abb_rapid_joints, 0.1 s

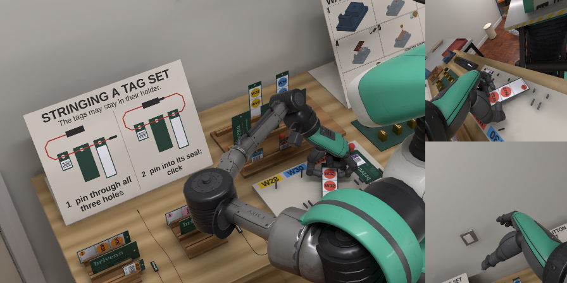R joints 95 83 -41 140 -128 75 -58, 457 -237 1324, 80 49 -34, 59 -75 31, 96, tips 15 -12 123, 21 106 124, 4 106 125, -13 107 122, -28 104 102. L joints 85 9 -89 89 113 -78 -64, 317 -110 882, -6 11 -99, 78 62 2, 20, tips 17 -22 106, 17 -70 108, 6 -44 67, -10 -42 60, -21 -40 55. Torso joints 237. Camera -266 766 1995, 54 -49 -69, -71 -70 -7
T_ROB_R: MoveAbsJ [95.2,83.0,-41.5,139.6,-127.6,74.7,-58.1], vmax, fine, tool0;
T_ROB_R: g_MoveTo 96.0;
T_ROB_R: Set_thumb [14.9,-12.0,123.1];
T_ROB_R: Set_index [21.1,105.6,124.2];
T_ROB_R: Set_middle [3.9,106.3,125.3];
T_ROB_R: Set_ring [-12.5,106.7,121.6];
T_ROB_R: Set_little [-28.1,104.4,102.2];
T_ROB_L: MoveAbsJ [84.9,9.4,-89.2,89.3,112.7,-77.8,-63.6], vmax, fine, tool0;
T_ROB_L: g_MoveTo 19.9;
T_ROB_L: Set_thumb [17.0,-21.9,106.4];
T_ROB_L: Set_index [16.9,-69.8,107.9];
T_ROB_L: Set_middle [6.2,-43.8,67.4];
T_ROB_L: Set_ring [-10.2,-41.9,60.0];
T_ROB_L: Set_little [-21.2,-39.9,54.8];
Set_torso [237.2];

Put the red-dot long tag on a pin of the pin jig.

T_ROB_R: MoveAbsJ [95.2,82.9,-41.5,139.6,-127.6,74.8,-58.1], vmax, fine, tool0;
T_ROB_L: MoveAbsJ [85.9,12.2,-90.1,93.9,111.3,-70.7,-54.7], vmax, fine, tool0;
T_ROB_L: g_MoveTo 16.9;
T_ROB_L: Set_thumb [16.7,-23.8,105.6];
T_ROB_L: Set_index [17.9,-66.8,106.8];
T_ROB_L: Set_middle [6.3,-43.8,67.5];
T_ROB_L: Set_ring [-10.2,-41.8,59.2];
T_ROB_L: Set_little [-20.8,-39.8,55.0];
